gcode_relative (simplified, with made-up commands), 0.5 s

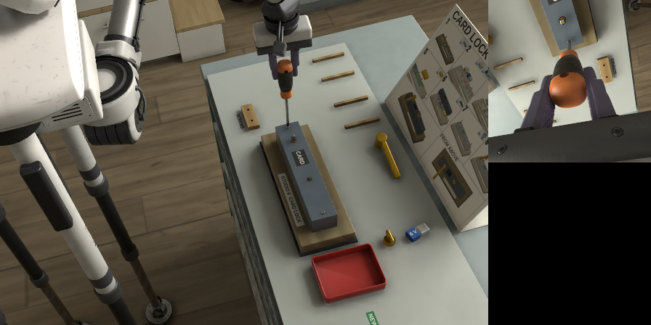R 608 41 1122, 0 1 -100, -100 10 0, 31. Base. Camera 374 -912 2013, 8 64 -77, 97 -24 -10

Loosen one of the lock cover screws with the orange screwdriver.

G91 G1 X0.3 Y-0.2 Z5.9 A-0.1 B0.2 C-43.3 S23.0
